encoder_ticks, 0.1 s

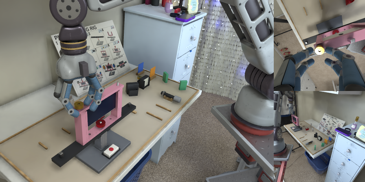R joints 1 36 75 6 72 156, 916 15 1070, -4 10 -99, -93 -36 0, 31, tips 19 -23 147, 18 24 147, -18 23 147, -18 -23 147. Torso joints 420. Base. Camera 940 519 1429, -28 -80 -52, -96 28 7
2057,2462,2897,2114,2862,3828,31,19,-23,147,18,24,147,-18,23,147,-18,-23,147,420,0,0,2048

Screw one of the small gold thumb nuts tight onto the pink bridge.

2054,2467,2885,2089,2896,3488,31,19,-23,147,18,24,147,-18,23,147,-18,-23,147,420,0,0,2048
